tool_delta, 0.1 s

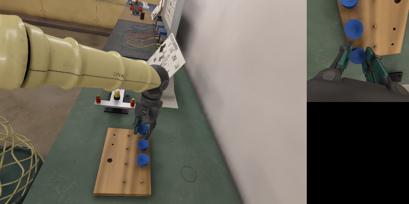R 45 477 415, -1 100 -1, -92 -1 38, 34. Camera 1390, 11 62 77, 99 -17 0

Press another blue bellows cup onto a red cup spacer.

R492505456500500500466
